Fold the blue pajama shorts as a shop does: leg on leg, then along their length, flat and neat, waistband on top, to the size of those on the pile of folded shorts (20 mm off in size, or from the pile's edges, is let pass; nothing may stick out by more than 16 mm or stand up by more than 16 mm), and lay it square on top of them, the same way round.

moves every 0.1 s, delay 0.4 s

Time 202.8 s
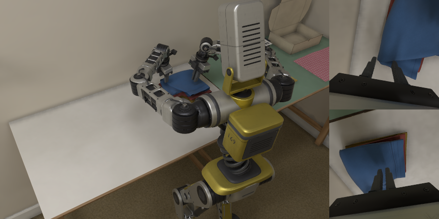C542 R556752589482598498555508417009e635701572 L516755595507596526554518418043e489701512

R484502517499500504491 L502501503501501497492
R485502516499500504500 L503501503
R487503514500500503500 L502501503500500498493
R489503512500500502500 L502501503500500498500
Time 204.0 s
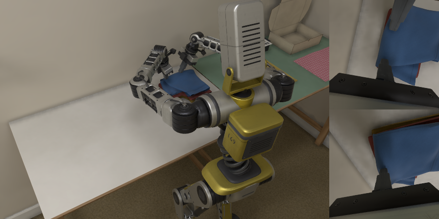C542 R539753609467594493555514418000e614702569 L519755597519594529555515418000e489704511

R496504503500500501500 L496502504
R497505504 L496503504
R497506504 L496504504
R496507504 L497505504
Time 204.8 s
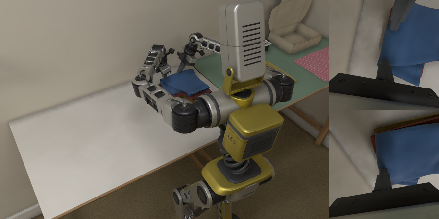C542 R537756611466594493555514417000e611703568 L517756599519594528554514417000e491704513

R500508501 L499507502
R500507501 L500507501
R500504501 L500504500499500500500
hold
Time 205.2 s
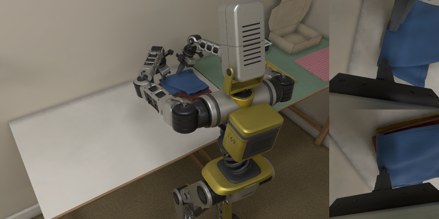C542 R536759613466594493555514417000e607704567 L516759600519594528554514417000e493705514

hold
hold
hold
hold
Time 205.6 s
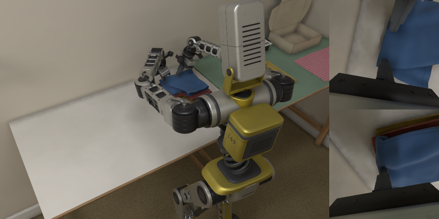C542 R536761613466594493555514418000e606704566 L516762601519594528554514417000e494706514

L499502501
hold
hold
L500501500
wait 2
R500503501 L500502501
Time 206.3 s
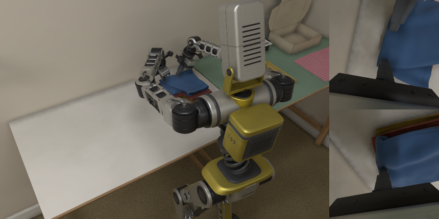C542 R536761613466594493555514418000e606705566 L516762601519594528554513417000e495706514

L500503501
L500504501
L500505501
R500504501
hold
L500505501
hold
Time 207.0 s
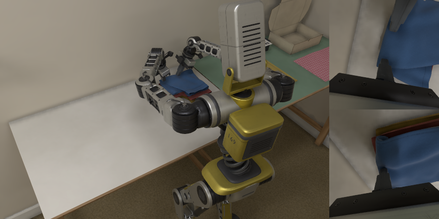C542 R536761613466594493555514418000e606705566 L516762601519594528554514417000e495706514

hold
R499504500
hold
R500504500 L501504500
R501504499 L501505499
L502505499
R501505498 L502505498
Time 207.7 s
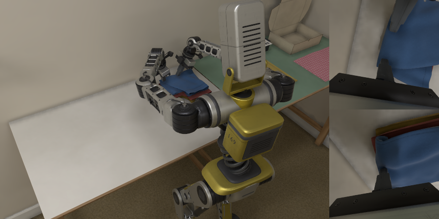C542 R536761613466594494555514418000e606705566 L516762601519594528554514417000e495706515

L502505498
R501505498 L503505498
R501505497 L503506498
R502505497 L503506498
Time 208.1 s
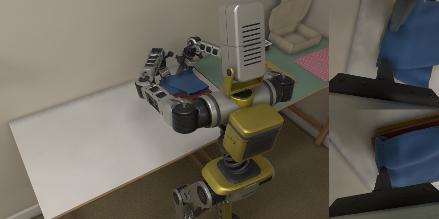C542 R536761613466594494555515418000e607705567 L517762601519594528554514417000e495706514

R502505497 L503506497499500499500
R502505497 L503507497
R502505497 L503507497
L503507497
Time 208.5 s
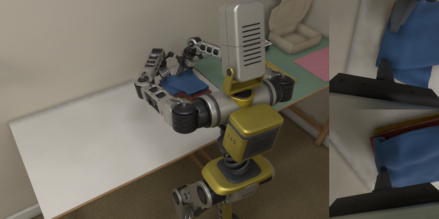C542 R536761612465594494555515418000e608705567 L517762600518594529554515417000e494707514

R501506498
hold
hold
hold
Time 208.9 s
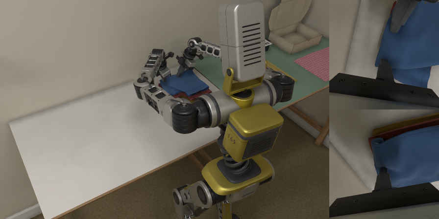C542 R536762611465594494555515418000e610706567 L517762600519594529555515418000e493707513

hold
R501498500500500499500
R502496499500500497500
R503493500500500497500
R503490501500500497500
R504490503501501497500
R506492504502501496500 L502506498
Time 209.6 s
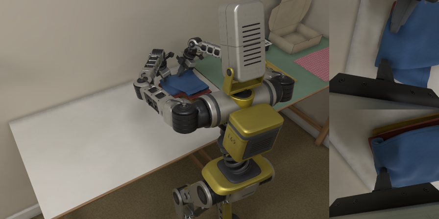C542 R536761611466594495555515418000e610705568 L517762600519594529555515418000e493707513

R511493507502500496500
R515494509502500496500
R518496510503501495500 L503507498
R518497510503501495500
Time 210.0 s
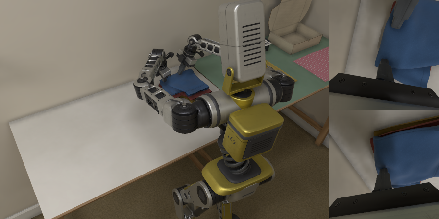C542 R538757611470595496555513417000e610703568 L517762600519594529555515418000e493707513

R516499510503501495500 L502506498
R514502509503501494500
R511504508503501494500
R509506507503500495500
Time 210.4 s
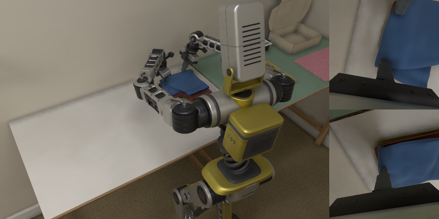C542 R544755615476597500555513417000e612700569 L517762600519594529555514418000e493707513

R505507505502500496500 L503507498
R502509503501501497500
R500511502 L502506498
R500513502500500499500
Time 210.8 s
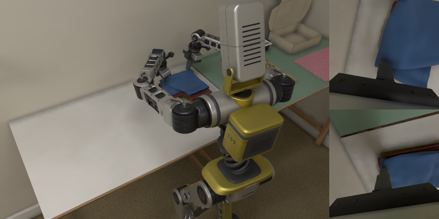C542 R550755619484599504555513417000e614699570 L517762600519594529555514418000e493707513

R500514502 L502507498
R500513501
R500509501
L502506498
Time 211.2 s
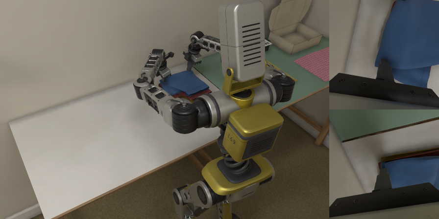C542 R552758620489599507555512417000e612700569 L517762600519594529555515418000e493707513

hold
hold
L502507499
hold
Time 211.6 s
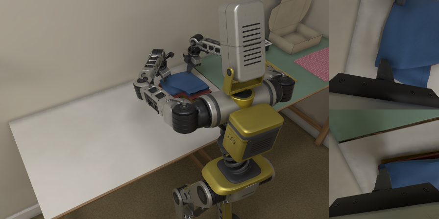C542 R552762621489599507555512417000e610702568 L517762600519594529555515418000e493707513

L502506498
hold
hold
R500505500
hold
R500504500
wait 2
R500499501500500501500 L502502499
R500494501499500502500 L502498499
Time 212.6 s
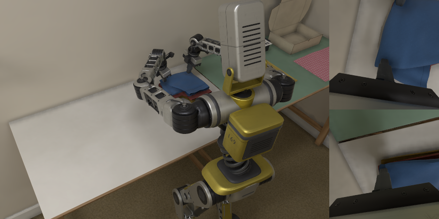C542 R552762621489599507555512417000e610702568 L517762599519594529555514418000e493707513

R500490500498500504500 L502494499
R500488500498499504500 L501491499
R499490499498499504500 L501491501
R497494498498500505500 L501493502
R494497497497500505500 L505495504
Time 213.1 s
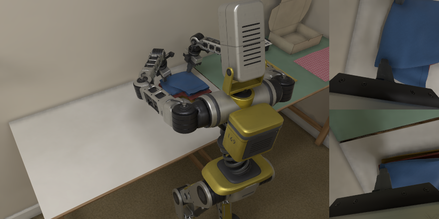C542 R552760621487599506555512417000e611701569 L518762599519594528554514417000e493707513

R492498496497499505500 L510496506
R489499495497499506500 L513497509
R488499494497499506500 L514498511
R489499494497499506500 L513499509
